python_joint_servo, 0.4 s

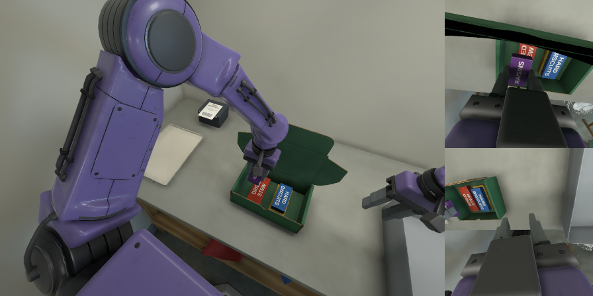R joints 97 51 87 102 -45 -98 74, 503 -161 200, -3 25 -97, 10 -96 -26, 42. L joints 143 1 16 107 -7 -45 44, 479 152 125, 0 1 -100, 9 -100 -1, 39. Torso joints 749. Base. Head 34 49. Camera 115 43 663, 55 37 -75, 56 -83 0
right.servo_j([1.700, 0.890, 1.517, 1.774, -0.777, -1.705, 1.287])
right.gripper.move(0.042)
left.servo_j([2.491, 0.025, 0.287, 1.867, -0.119, -0.785, 0.766])
left.gripper.move(0.039)
torso.move(0.749)
base.move(0.000, 0.000, 0.000)
head.move(0.597, 0.849)

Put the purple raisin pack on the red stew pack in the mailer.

right.servo_j([1.699, 0.891, 1.517, 1.774, -0.777, -1.704, 1.285])
left.servo_j([2.470, -0.005, 0.315, 1.835, -0.092, -0.794, 0.792])
left.gripper.move(0.036)
head.move(0.595, 0.849)
